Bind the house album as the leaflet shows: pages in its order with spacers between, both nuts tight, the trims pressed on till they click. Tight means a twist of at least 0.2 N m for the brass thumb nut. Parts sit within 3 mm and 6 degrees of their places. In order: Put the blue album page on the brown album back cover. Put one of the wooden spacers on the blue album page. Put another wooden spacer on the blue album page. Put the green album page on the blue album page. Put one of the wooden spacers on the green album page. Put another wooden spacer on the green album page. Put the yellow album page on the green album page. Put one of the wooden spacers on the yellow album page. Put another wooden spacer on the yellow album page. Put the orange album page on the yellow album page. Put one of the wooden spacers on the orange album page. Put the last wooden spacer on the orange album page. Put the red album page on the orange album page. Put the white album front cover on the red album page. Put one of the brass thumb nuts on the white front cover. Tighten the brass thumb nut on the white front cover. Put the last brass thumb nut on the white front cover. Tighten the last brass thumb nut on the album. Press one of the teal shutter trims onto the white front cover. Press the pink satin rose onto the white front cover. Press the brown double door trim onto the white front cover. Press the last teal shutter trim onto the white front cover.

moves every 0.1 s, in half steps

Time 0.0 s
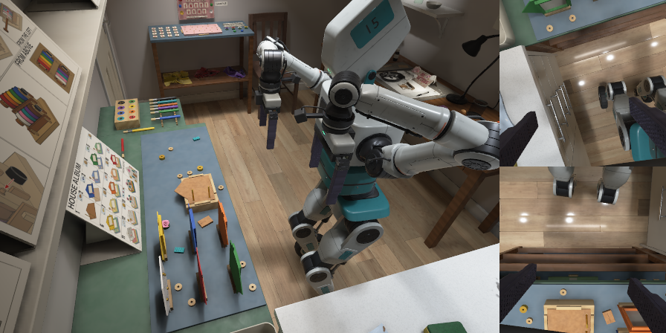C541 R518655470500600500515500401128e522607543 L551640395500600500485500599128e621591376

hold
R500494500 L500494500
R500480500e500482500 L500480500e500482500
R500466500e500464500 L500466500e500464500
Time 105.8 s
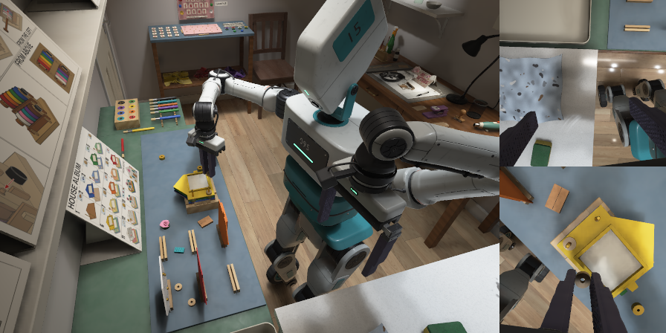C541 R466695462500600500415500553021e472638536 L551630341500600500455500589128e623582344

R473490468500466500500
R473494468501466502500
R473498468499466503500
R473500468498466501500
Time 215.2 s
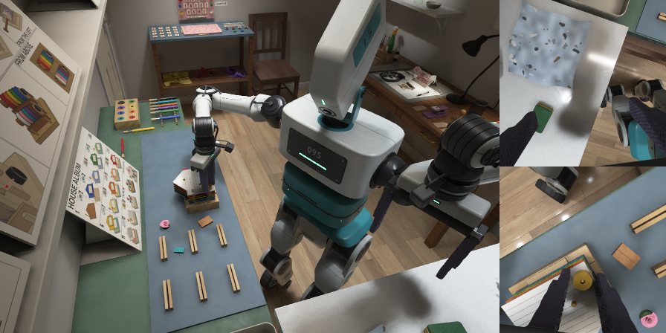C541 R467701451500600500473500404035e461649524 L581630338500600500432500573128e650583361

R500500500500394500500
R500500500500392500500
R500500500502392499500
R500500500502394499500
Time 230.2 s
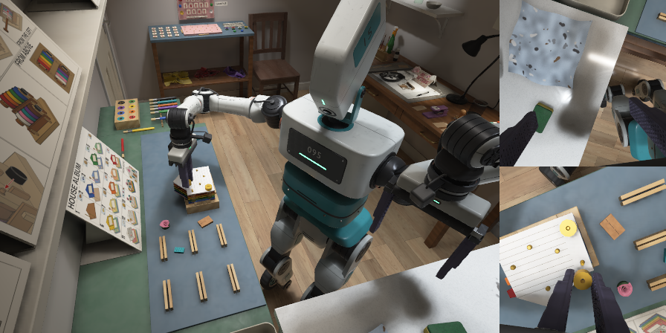C541 R450692447500600499477499403025e458649518 L581630338500600500432500573128e650583361

R502504499
R504508500
R509516501
R513522499
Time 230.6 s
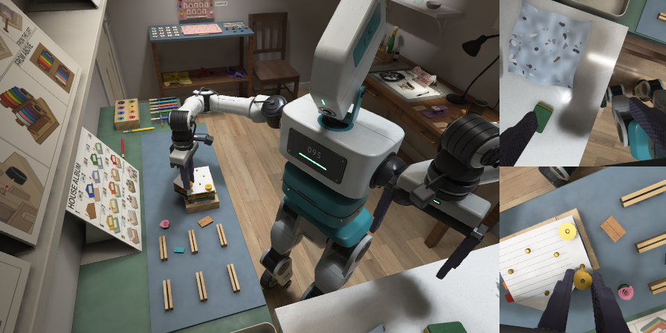C541 R451695447500600500477499403025e458649519 L581630338500600500432500573128e650583361

R513522499502500499500
R510520498
R506518498
R502516499
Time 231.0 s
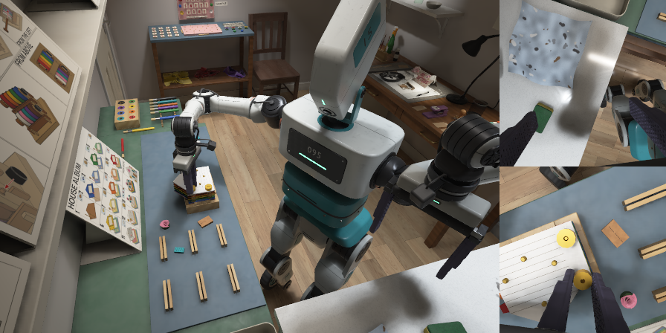C541 R453699447500600501477501403025e459651519 L581630338500600500432500573128e650583361

R500512500
R500506500
hold
hold
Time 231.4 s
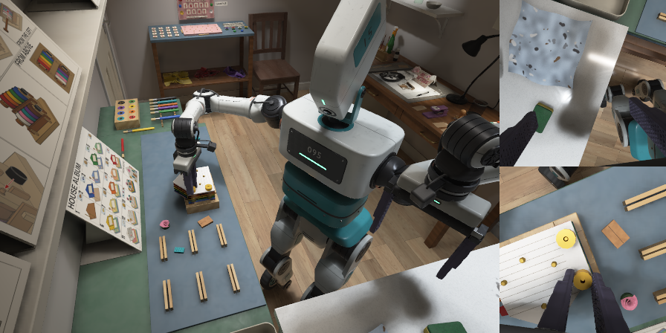C541 R453700447500600500477500403025e459651520 L581630338500600500432500573128e650583361

R500502500500542500500e500496500
R500502500500586500500
R500502500500600500500
R500502500500602500500
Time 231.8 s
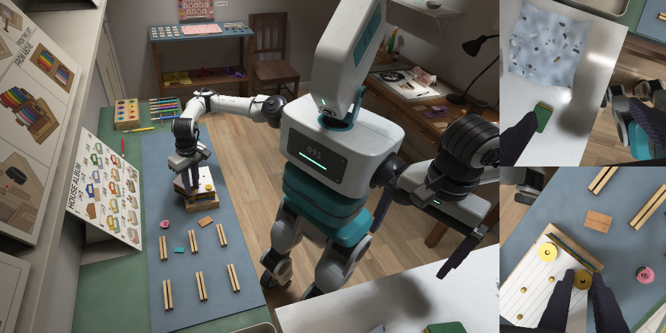C541 R453700447500600500426500433025e459650520 L581630338500600500432500573128e650583361

R500502500501602502500
R500502500501600502500
R500502500500600500500
R500502500500602500500
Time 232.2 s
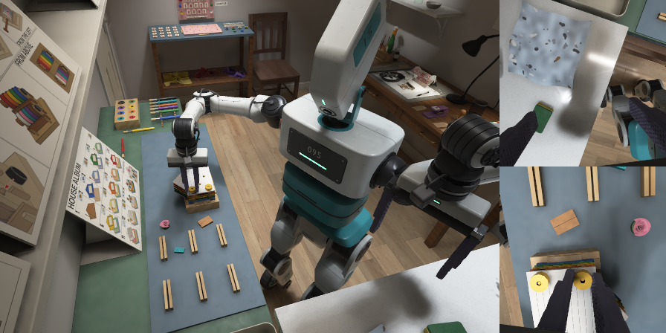C541 R453700447500600501400500504025e459651519 L581630338500600500432500573128e650583361

R500502500500602500500
R500502500500602500500e499496498
R500502500500602500500
R500502500500600500500
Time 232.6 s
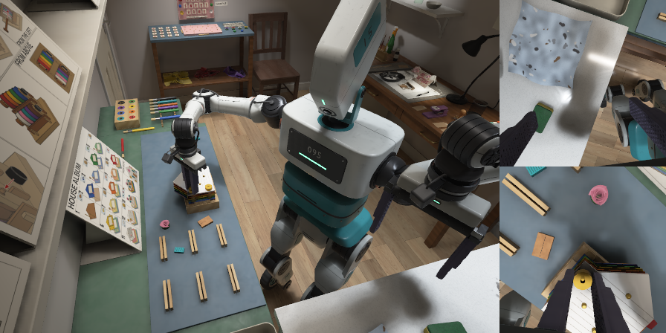C541 R453701447500600501432500573025e459651519 L581630338500600500432500573128e650583361

R500502500501600502500
R500502500503602501500
R500502500502602499500
R500502500500600500500
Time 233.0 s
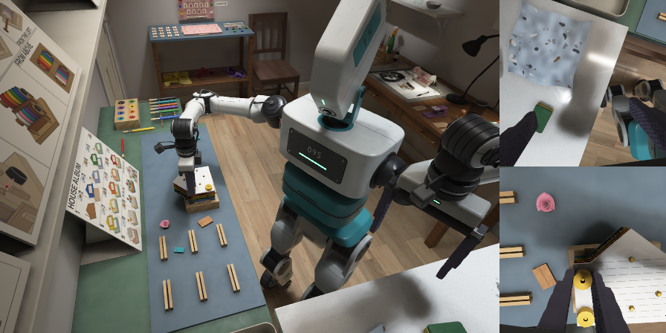C541 R453701447501600501502499600025e459651519 L581630338500600500432500573128e650583361

R500502500501600502500
R500502500503600501500
R500502500502600499500
R500502500500600500500
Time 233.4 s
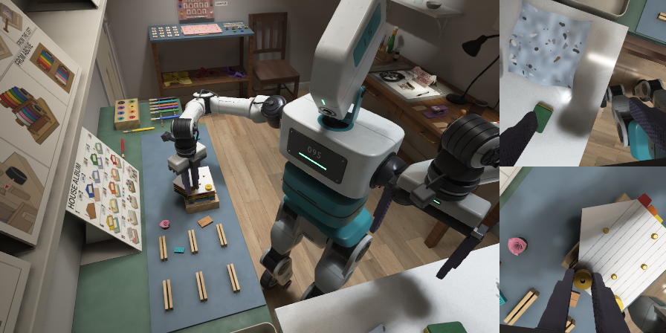C541 R453701447501600500571499570025e459652519 L581630338500600500432500573128e650583361

R500502500500600500500
R500502500502594499500e498498496
R500502500502558499500
R500502500500520500500
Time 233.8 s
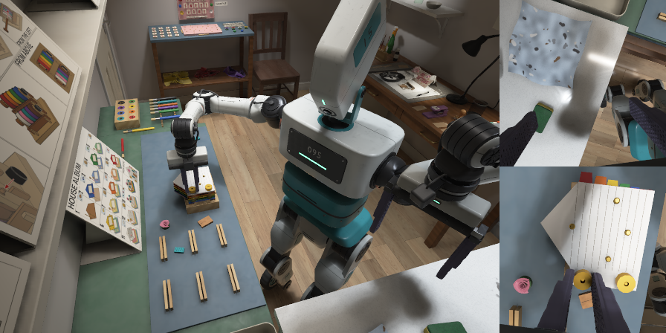C541 R453701447501600500597499523025e459651519 L581630338500600500432500573128e650583361

hold
hold
R500502500500498500511
hold
hold
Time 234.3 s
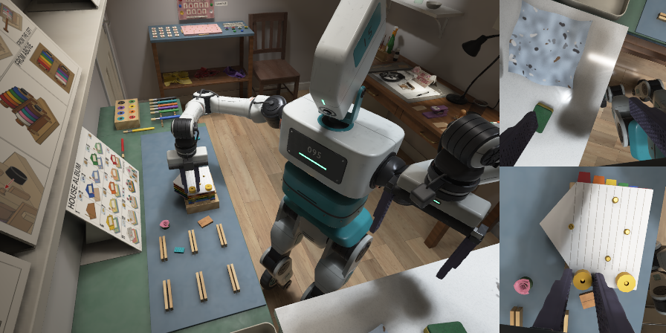C541 R453701447501600500597499523036e459651519 L581630338500600500432500573128e650583361

hold
R500500500500492500500
R500500500500454500500
R500500500500414500500
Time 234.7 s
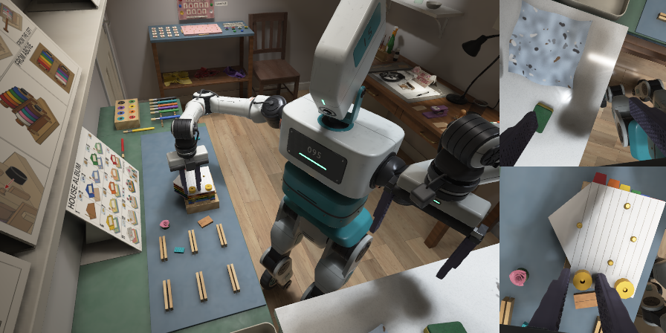C541 R453701447501600501589499546036e459651519 L581630338500600500432500573128e650583361

R500500500500396500500
R500500500500394500500
R500500500500394500500
R500500500500392500500
